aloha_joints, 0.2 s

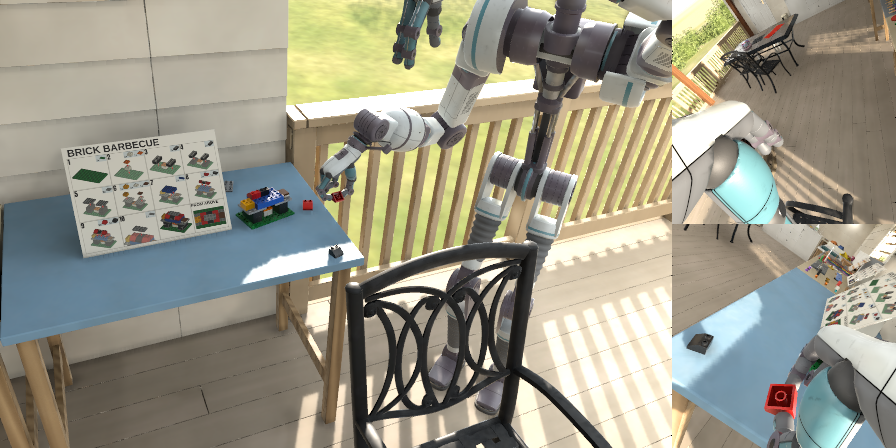R joints -17 14 28 134 15 -73 19, 370 -471 862, 6 1 -100, 87 -48 5, 14, tips 24 34 133, 26 81 135, 9 56 79. L joints 126 15 -82 87 -102 94 -109, 684 -128 1478, 0 0 -100, -100 0 0, 119, tips 21 14 152, 30 -130 154, 6 -130 154. Torso joints 552. Base. Camera 1707 310 1803, -72 -41 -56, -53 84 7
[2.197, 0.259, -1.425, 1.519, -1.775, 1.649, -1.902, 1.00, 0.021, 0.014, 0.152, 0.030, -0.130, 0.154, 0.006, -0.130, 0.154, -0.304, 0.252, 0.491, 2.335, 0.269, -1.272, 0.337, 0.12, 0.024, 0.034, 0.133, 0.026, 0.081, 0.135, 0.009, 0.056, 0.079, 0.552, 0.000, 0.000, 0.000]

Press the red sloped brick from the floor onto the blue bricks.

[2.196, 0.258, -1.425, 1.517, -1.775, 1.648, -1.903, 1.00, 0.021, 0.013, 0.152, 0.030, -0.130, 0.154, 0.006, -0.130, 0.154, -0.150, 0.242, 0.442, 2.235, 0.141, -1.324, 0.408, 0.00, 0.025, 0.041, 0.130, 0.028, 0.072, 0.131, 0.009, 0.056, 0.079, 0.552, 0.000, 0.000, 0.000]
